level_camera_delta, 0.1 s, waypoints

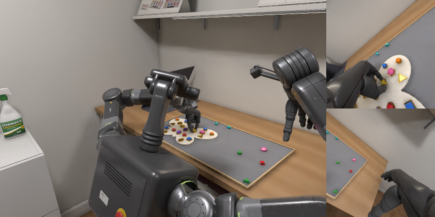R 352 316 597, 0 100 0, 77 0 63, 96, tips 15 -12 123, 21 106 124, 4 106 125, -13 107 122, -28 104 102. L 120 526 1063, 0 100 0, -76 0 -65, 4, tips 15 -33 124, 16 -60 125, 7 -45 64, -10 -42 57, -22 -41 52. Base. Camera 561, -2 36 93, 100 6 0

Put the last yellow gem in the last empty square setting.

R501500500 L499503500500501500499t500501500i500501500m500500500r500500500l500500501 B500500500
